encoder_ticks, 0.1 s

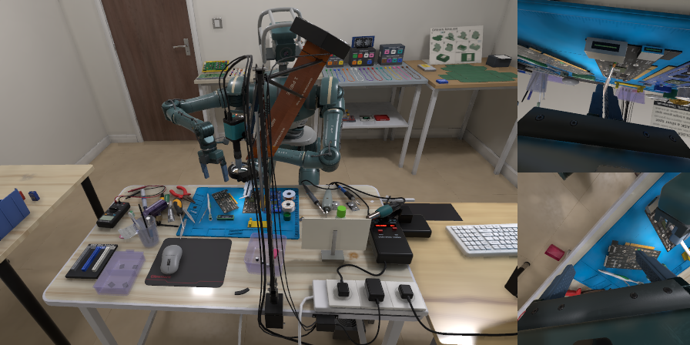R joints 80 63 -84 120 82 -77 79, 418 -226 69, 15 15 -98, 36 91 20, 110. L joints 57 5 -88 102 -3 -94 86, 485 -69 44, 87 -3 -50, 4 100 1, 5. Torso joints 267. Base. Camera 1395 255 771, -81 -24 -54, -25 97 -6
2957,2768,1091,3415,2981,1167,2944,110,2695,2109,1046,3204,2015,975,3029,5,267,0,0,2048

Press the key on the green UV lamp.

2957,2768,1091,3415,2981,1167,2944,110,2695,2108,1045,3202,2014,977,3029,0,267,0,0,2048
